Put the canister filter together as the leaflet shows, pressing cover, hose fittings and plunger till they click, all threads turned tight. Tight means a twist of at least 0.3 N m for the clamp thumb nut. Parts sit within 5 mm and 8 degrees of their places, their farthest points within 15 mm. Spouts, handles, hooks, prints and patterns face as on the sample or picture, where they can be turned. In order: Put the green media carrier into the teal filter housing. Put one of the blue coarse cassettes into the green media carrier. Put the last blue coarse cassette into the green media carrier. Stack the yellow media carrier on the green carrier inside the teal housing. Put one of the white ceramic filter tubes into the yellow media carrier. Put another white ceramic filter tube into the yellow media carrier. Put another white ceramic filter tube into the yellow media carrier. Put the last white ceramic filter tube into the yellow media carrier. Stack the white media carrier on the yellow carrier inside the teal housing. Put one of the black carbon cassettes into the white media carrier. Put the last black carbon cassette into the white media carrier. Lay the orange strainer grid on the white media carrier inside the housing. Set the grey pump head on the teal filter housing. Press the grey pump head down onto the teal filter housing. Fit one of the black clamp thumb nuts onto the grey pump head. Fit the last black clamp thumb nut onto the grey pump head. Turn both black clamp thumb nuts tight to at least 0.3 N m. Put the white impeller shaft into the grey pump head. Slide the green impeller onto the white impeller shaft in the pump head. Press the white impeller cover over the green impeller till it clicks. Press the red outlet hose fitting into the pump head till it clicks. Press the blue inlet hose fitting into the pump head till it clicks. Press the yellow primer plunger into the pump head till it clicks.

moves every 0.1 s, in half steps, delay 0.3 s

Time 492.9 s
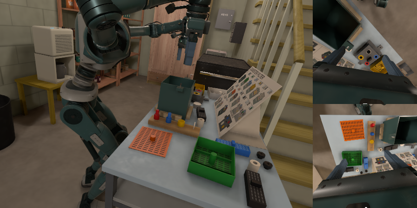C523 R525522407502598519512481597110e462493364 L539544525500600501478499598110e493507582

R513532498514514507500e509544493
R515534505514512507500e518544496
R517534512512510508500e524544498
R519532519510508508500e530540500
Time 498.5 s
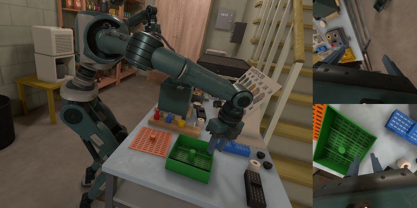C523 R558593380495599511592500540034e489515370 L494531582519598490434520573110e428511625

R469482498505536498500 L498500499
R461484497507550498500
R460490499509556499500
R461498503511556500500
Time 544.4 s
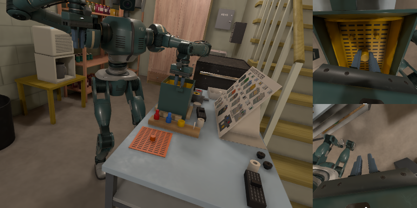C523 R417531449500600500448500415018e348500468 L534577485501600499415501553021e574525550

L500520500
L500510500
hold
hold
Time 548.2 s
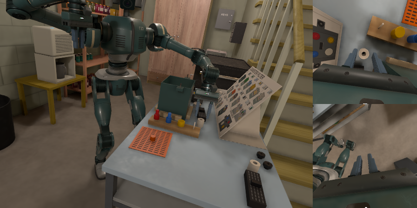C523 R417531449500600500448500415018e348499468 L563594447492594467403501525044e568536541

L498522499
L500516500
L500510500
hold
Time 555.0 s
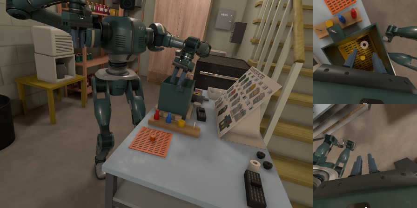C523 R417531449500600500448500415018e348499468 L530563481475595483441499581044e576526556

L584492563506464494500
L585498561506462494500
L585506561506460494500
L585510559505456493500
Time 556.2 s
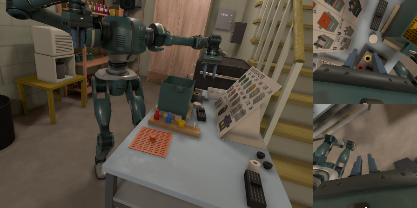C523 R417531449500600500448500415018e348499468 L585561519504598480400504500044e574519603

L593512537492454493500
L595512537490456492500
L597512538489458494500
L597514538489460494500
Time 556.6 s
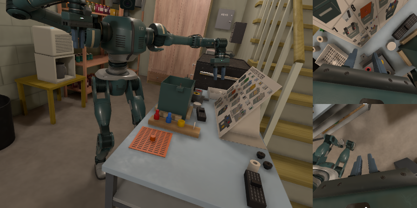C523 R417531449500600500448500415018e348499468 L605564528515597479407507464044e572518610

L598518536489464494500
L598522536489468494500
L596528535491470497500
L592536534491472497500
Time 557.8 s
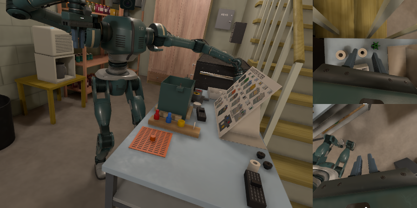C523 R417531449500600500448500415018e348499468 L660590548537590478450499414044e575523599

hold
hold
hold
hold
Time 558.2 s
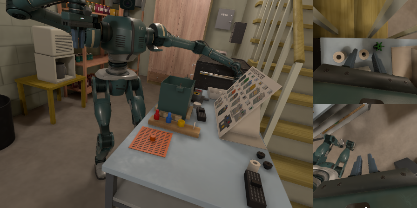C523 R417531449500600500448500415018e348499468 L660594548538590477450499413044e576526596

L500510500
L500522500500498500500
L500528500
L500526500
L500520500
L500516500
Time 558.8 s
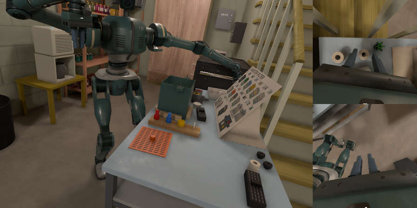C523 R417531449500600500448500415018e348499468 L660597548538590477450499413044e576526596

hold
hold
L500500500502500501481
hold
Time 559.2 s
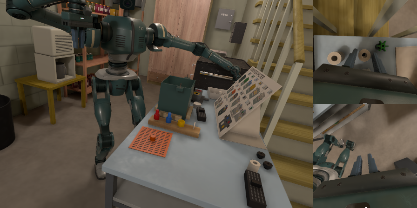C523 R417531449500600500448500415018e348499468 L660601548538590477451499413044e576528594

hold
hold
hold
hold
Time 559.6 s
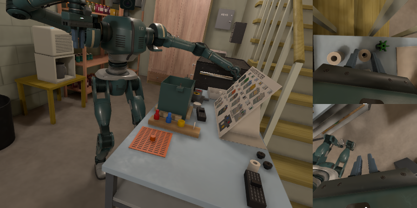C523 R417531449500600500448500415018e348499468 L660602548537590478451499413034e576529594

L500484500500500500492
L498464499
L490438499
L477422498
L453420494498502499500
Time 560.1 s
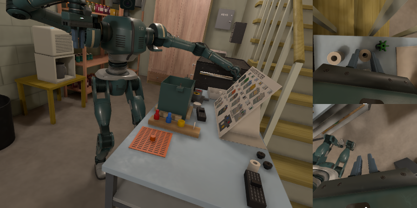C523 R417531449500600500448500415018e348499468 L660601548537590478451499413032e576528594

L432428489500506500500
L417436488500508500500
L412444486500508500500
L406452484499508502500
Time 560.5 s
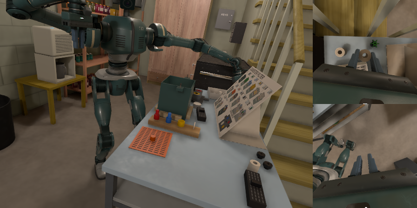C523 R417531449500600500448500415018e348499468 L655585548538590478450499413032e574522604

L403456479499510502500
L404462471501512503500e483496530
L408466462501514503500
L412470448499514502500
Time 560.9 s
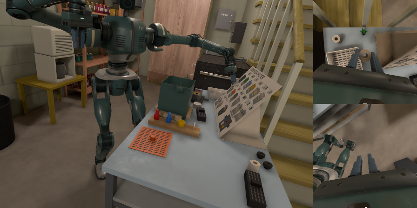C523 R417531449500600500448500415018e348499468 L636572545537590476445500416032e568516616

L416474437499514502500
L418478431500516500500
L421480430500518500500
L421478430499518502500
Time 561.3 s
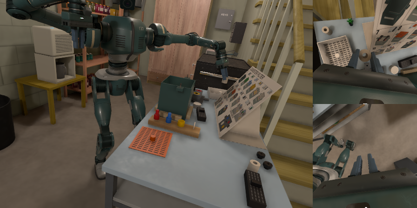C523 R417531449500600500448500415018e348499468 L616564537535590473438500422032e565515621

L421478430499516502500
L421480430500516500500
L421480430500516500500
L421480430500516500500
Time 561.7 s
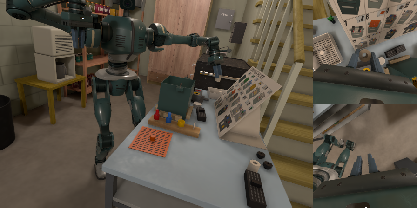C523 R417531449500600500448500415018e348499468 L598559522531590468428500430032e569516614

L421482430502514501500e526506420
L421482430500514500500e520504412
L421484430499512502500e516502412
L420488432499512502500e508500403
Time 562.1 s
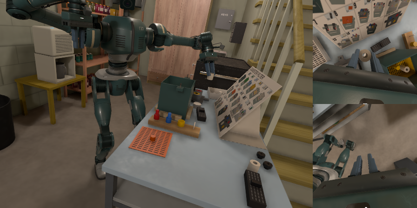C523 R417531449500600500448500415018e348499468 L581555507527590465421500439032e575519600

L421486430500510500500
L421490430500510500500
L421494430500508500500
L425504436500506500500
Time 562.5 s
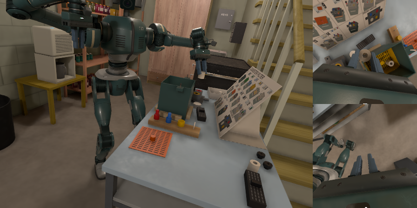C523 R417531449500600500448500415018e348500468 L563551492523590463415500447032e579520580

L433512443
L453520458
L474524476497502501500
L490516492
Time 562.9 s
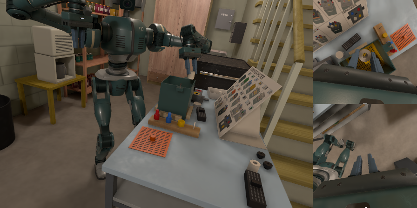C523 R417531449500600500448500415018e348500468 L548550478522590462412501452032e576520557

L498506499
hold
hold
L502518501
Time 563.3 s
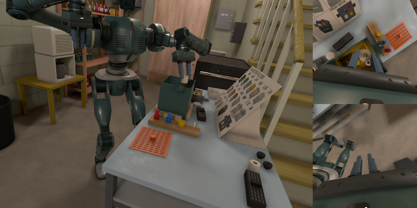C523 R417531449500600500448500415018e348500468 L539554471521590461412500453032e574522549

L502538501
L500554500
L500562500
L500568500501500498500e500520506
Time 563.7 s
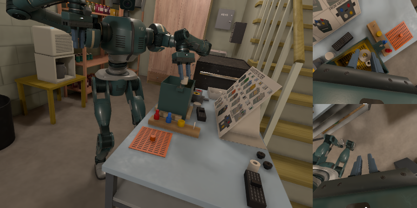C523 R417531449500600500448500415018e348500468 L539557471521590461412500453032e574523549

L502566501e497520503
L502562501
L500556500
L500540500
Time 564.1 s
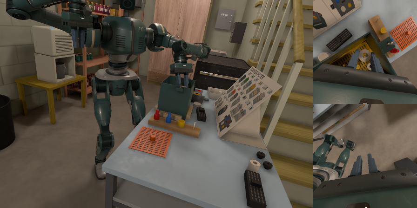C523 R417531449500600500448500415018e348500468 L539571470521590462412501453032e574528551

L500526500
L499524502
L499524502
L500522500
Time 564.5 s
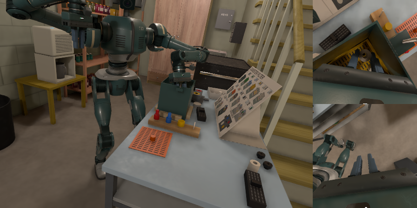C523 R417531449500600500448500415018e348499468 L539581470521590461412501453032e573533552

L500520500
hold
L500502500
L500502500502500501500
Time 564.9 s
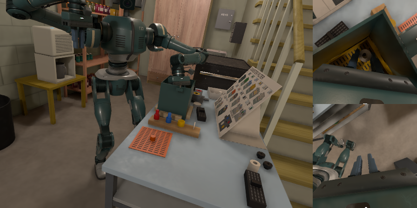C523 R417531449500600500448500415018e348499468 L539586471521590462412501453032e573535552

hold
hold
L500502500500500500510
L500502500500500500507
hold
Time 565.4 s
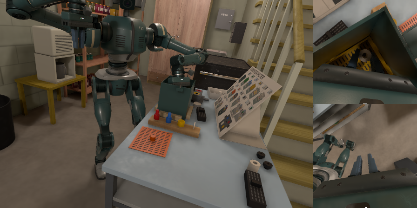C523 R417531449500600500448500415018e348499468 L539587470521590462412501453032e573536552

hold
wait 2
R493510483500500500527 L500480500
R485522465 L499462502
R475538445 L501452509501498503500
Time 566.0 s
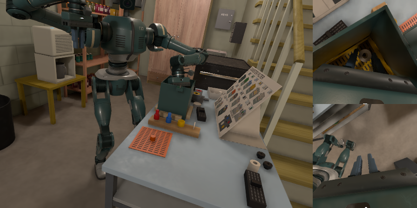C523 R417531449500600500448500415018e348499468 L539588471521590462412501453039e573536552

R470550428 L502450520
R468558421 L503442539502496505500
R466558421498502499500 L505438559505494510500
R466558421496510501500 L508432568506494513500
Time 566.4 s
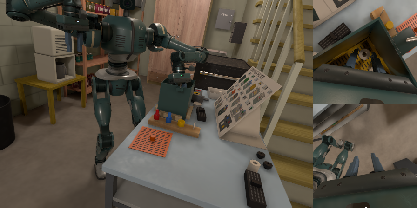C523 R414536442500600500448500415041e347502468 L539581471521590462412500453039e573533553

R466558421492520499500 L507432572507492515500e516460558
R467558419488528498500 L509432573509490516500
R467556419488532498500 L511432572509488518500
R469554424486534497500 L516434571511488518500
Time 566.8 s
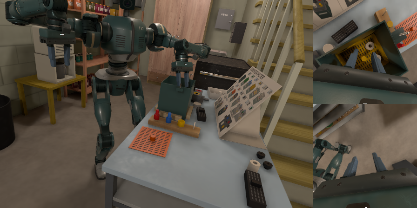C523 R406548424500600500445500417045e346507467 L540567483516592465414496450039e577527562

R473548431486534497500e506502494 L521432569511488518500
R482536447489526496500 L526432566511490517500
R491522465492518497500 L533432564510490514500
R495512483496510499500 L534436561508492513500
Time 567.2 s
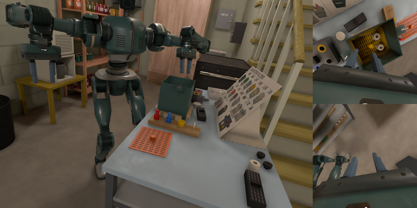C523 R399561407500600492427495431045e347509466 L543552499507596472419489442039e579520575

L530442553505494510500
L524458540504496506500
L517474525503496503500
L509486511
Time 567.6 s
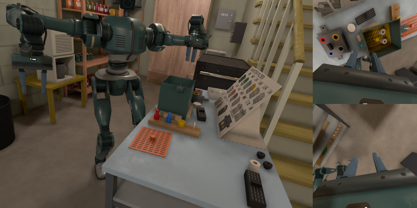C523 R396567399501599486418493443045e349509465 L549538513498598478425484436039e578516587

L503496503502500501500
L500500500
hold
hold
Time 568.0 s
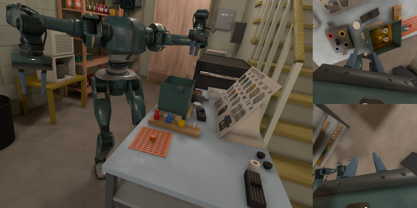C523 R396567399501599486418493443045e348509465 L553531519495598480427482434039e577514592

B500498504
B501495511
B501492520
B502488528
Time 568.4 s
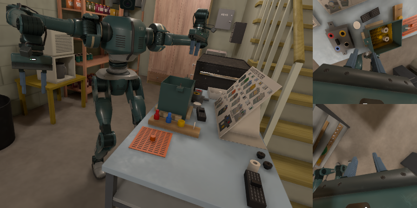C523 R396567399501599486418492443045e348509465 L553531519495598481427483434039e577514592

B503485535
B503482542
B503480549
B504477555
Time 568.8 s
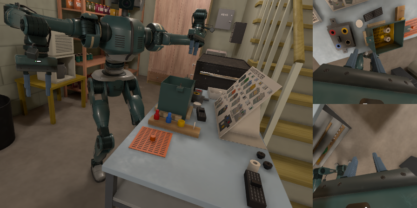C523 R404566394502599486422492438045e351509457 L552531524496598480432483429039e573514597

B505474560
B506472566
B506470571
B506469575
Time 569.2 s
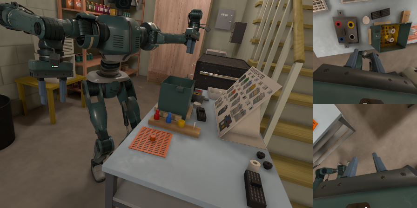C523 R424566383504599486433492426045e360509439 L549531535499598480444483419039e559514609

B507468578
B507467579
B507466581
B507465582
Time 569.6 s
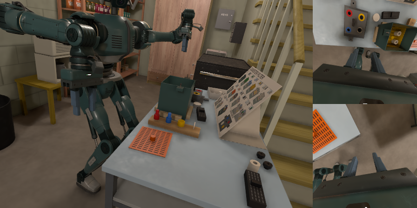C523 R453567373507599488451493413045e378509415 L542531549504598480463483409039e536514623

B508466582
B508466581
B507467579
B506468577
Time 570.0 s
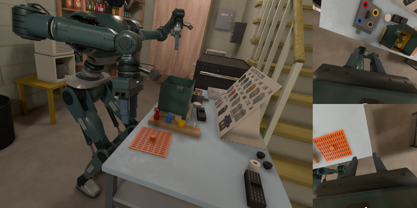C523 R488567370509599490474493404045e405509392 L531531563509598482486483402039e507514633

B506469574
B506471570
B506473566
B505475560
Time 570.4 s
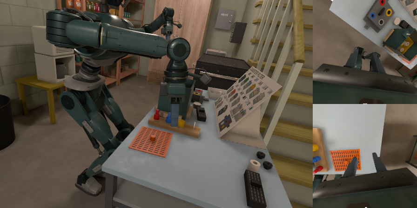C523 R521567376512599492497493400045e436509377 L517531573513598484510483402039e476514636

B504477554
B504480548
B503483541
B502486534
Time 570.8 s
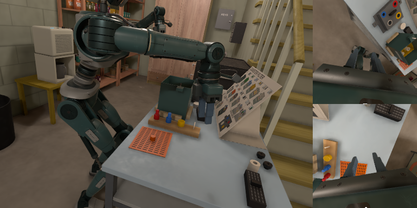C523 R547567386513599495517492402045e464509371 L504531579516598487529483406039e451514632

B502489526
B501492518
B500495510
hold
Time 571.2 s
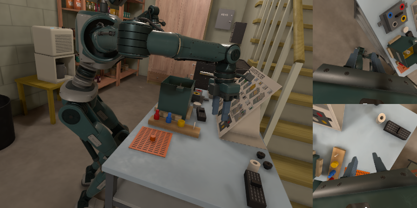C523 R560567394513599496528492404045e483509370 L497531581517598489539483410039e436514627

hold
hold
hold
hold
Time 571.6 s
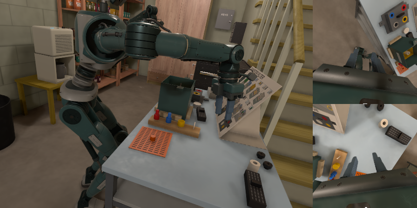C523 R564567397514599497531493405045e488509370 L494531581517598489543483411039e431514625

R513510492501504498500
R527522482501510496500
R542538470500518494500
R555550464501526490500
R561554460503532486500
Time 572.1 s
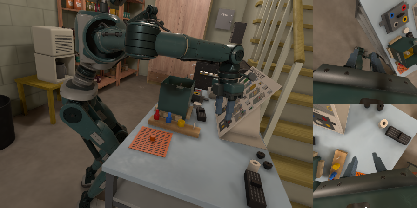C523 R565567396514599497530493405045e488509370 L494531581517598489542483411039e432514625

R561554460504538482500
R561554460507540481500
R562554460506538483500
R561550460505532485500
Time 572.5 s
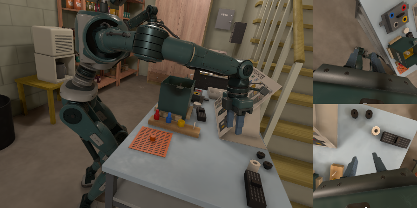C523 R576577389520598495511493401045e494511374 L494531581517598489542483411039e432514625

R555546464506524487500
R541536472505516491500
R529522483502510494500
R515510493
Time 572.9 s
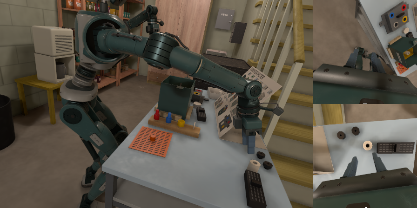C523 R590589380529595492483497401045e501516379 L494531581517598489542483411039e432514625

hold
hold
hold
R501510498
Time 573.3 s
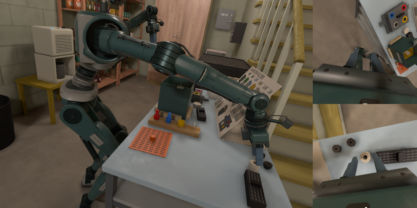C523 R596595376532594492475500403045e507521385 L494531581517598489543483411039e432514625

R501520498
R500526500
R498526499
R500520500
